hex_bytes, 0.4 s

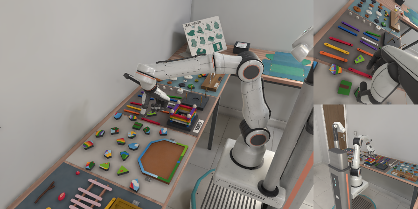R -47 723 948, -22 97 -13, 57 23 79, 28, tips 23 32 155, 23 101 156, 9 62 105, -14 57 94, -30 56 85. Camera 787, -1 57 82, 100 1 0

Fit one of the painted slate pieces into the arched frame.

98CAA68DB56484ACD4CAB800800800800800800800800800800800800800800800
